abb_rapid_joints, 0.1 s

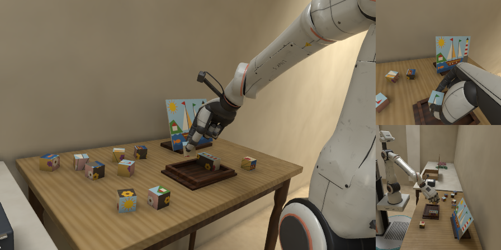R joints 31 -12 127 21 30 -11, 544 -178 107, 27 31 -91, 75 -66 0, 18, tips 22 40 176, 22 95 177, 9 64 89, -14 60 80, -31 59 73. Torso joints 335. Base. Camera -23 416 349, 69 -70 -21, -69 -71 11
MoveAbsJ [31.2,-11.8,127.3,21.5,29.9,-10.9], vmax, fine, tool0;
g_MoveTo 18.2;
Set_thumb [21.7,39.8,175.8];
Set_index [22.3,94.9,177.5];
Set_middle [9.2,63.7,88.8];
Set_ring [-14.2,60.5,80.0];
Set_little [-31.0,59.2,72.6];
Set_torso [335.2];
Set_base [0.0,0.0,0.0];

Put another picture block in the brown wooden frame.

MoveAbsJ [36.0,-8.4,125.0,34.3,36.1,-32.9], vmax, fine, tool0;
g_MoveTo 3.0;
Set_thumb [23.7,59.6,170.3];
Set_index [24.9,75.5,171.8];
Set_middle [9.2,63.7,88.7];
Set_ring [-14.8,60.1,80.4];
Set_little [-30.2,58.7,73.1];
